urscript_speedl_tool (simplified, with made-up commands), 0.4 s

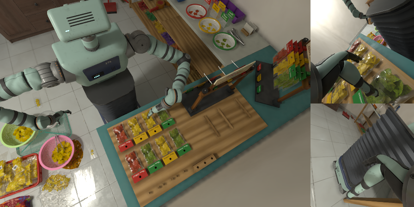R -595 1053 343, 0 100 -1, 49 1 87, 81, tips 13 -10 103, 18 89 104, 3 90 105. L 41 902 336, -1 100 -1, 89 1 45, 81, tips 13 13 102, 17 -91 104, 3 -92 104. Base. Camera 1749, 4 91 41, 100 -4 0

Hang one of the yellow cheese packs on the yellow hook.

right: speedl(in_tool([0.000, -0.001, 0.001, 0.00, 0.00, 0.00]), a=5)
right: rq_move(0)
right: set_thumb([0.000, 0.000, 0.000])
right: set_index([0.000, 0.000, 0.000])
right: set_middle([0.000, 0.000, 0.000])
left: speedl(in_tool([-0.024, -0.116, -0.008, -0.04, 0.39, -0.08]), a=5)
left: rq_move(0)
left: set_thumb([0.000, 0.000, 0.000])
left: set_index([0.000, 0.000, 0.000])
left: set_middle([0.000, 0.000, 0.000])
set_base([0.000, 0.000, 0.000])
